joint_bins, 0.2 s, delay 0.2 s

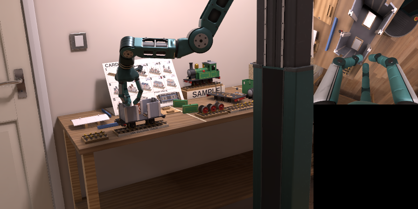R joints 24 23 73 -41 -82 -114, 455 -261 145, -8 -5 -100, 1 100 -6, 17, tips 0 -17 152, 15 9 152, -14 8 152. Torso joints 843. Base. Camera 894 951 436, -41 -88 -24, -90 43 -7

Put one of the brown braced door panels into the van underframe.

131 123 140 130 124 122 32 128 127 128 130 129 128 127 129 128 128 128 128 128
